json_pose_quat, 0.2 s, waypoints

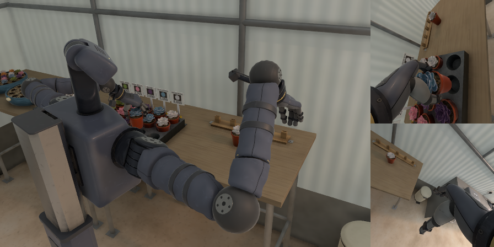R 364 -450 389, 0 0 -100, 100 0 0, 96, tips 15 -12 123, 21 106 124, 4 106 125, -13 107 122, -28 104 102. L 445 330 139, 17 22 -96, -79 62 0, 62, tips 15 -8 124, 24 -84 125, 6 -85 125, -10 -43 56, -22 -42 51. Base. Camera -381 -840 875, 61 62 -49, 69 -72 -6
{"right": {"position": [0.364, -0.450, 0.389], "rotation": [0.000, -0.707, -0.707, 0.000], "gripper": 0.096, "thumb": [0.015, -0.012, 0.123], "index": [0.021, 0.106, 0.124], "middle": [0.004, 0.106, 0.125], "ring": [-0.013, 0.107, 0.122], "little": [-0.028, 0.104, 0.102]}, "left": {"position": [0.445, 0.330, 0.139], "rotation": [0.127, -0.434, 0.890, 0.063], "gripper": 0.062, "thumb": [0.015, -0.008, 0.124], "index": [0.024, -0.084, 0.125], "middle": [0.006, -0.085, 0.125], "ring": [-0.010, -0.043, 0.056], "little": [-0.022, -0.042, 0.051]}, "base": [0.000, 0.000, 0.000]}

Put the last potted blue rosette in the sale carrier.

{"left": {"position": [0.444, 0.329, 0.128], "rotation": [0.128, -0.436, 0.889, 0.060], "gripper": 0.047, "thumb": [0.016, -0.020, 0.124], "index": [0.024, -0.077, 0.124], "middle": [0.006, -0.079, 0.124], "ring": [-0.010, -0.044, 0.055], "little": [-0.021, -0.042, 0.051]}, "base": [-0.001, 0.000, 0.000]}
